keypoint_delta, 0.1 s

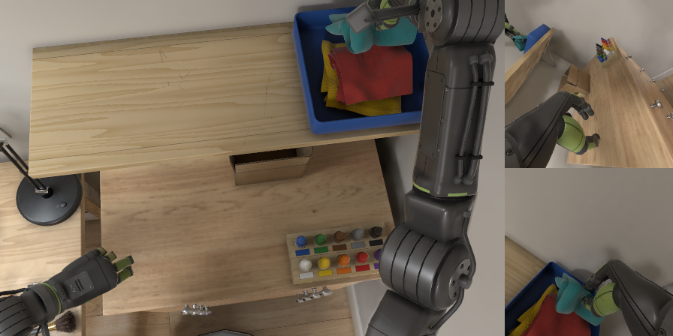R 194 551 430, -1 99 16, -13 -16 98, 3, tips 12 33 124, 23 50 125, 6 52 126, -10 43 56, -22 42 51. L -263 887 81, 1 95 30, -89 15 -43, 35, tips 15 -22 125, 24 -72 125, 6 -72 125, -10 -40 66, -21 -39 59. Base. Camera 1044, 1 95 32, 100 -1 0

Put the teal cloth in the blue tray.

R500502501500498503501500494t504513496i498493497m500493497r500500500l500500500 L500500500504499502496501498t500499499i500501501r500500500l500500500 B500500500
